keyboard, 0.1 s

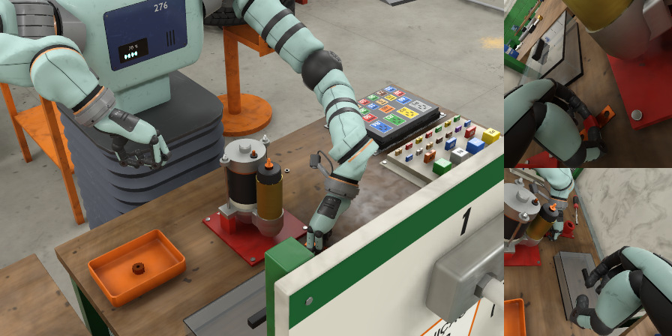R -187 542 727, 0 100 0, 98 0 -20, 6, tips 14 26 91, 15 52 91, 5 37 62. L 103 793 796, -1 100 0, 52 0 85, 6, tips 15 -25 90, 15 -51 92, 5 -37 56. Base. Camera 795, -2 60 80, 100 3 0

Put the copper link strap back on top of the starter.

L> r1 x6 middle 1 0 -1
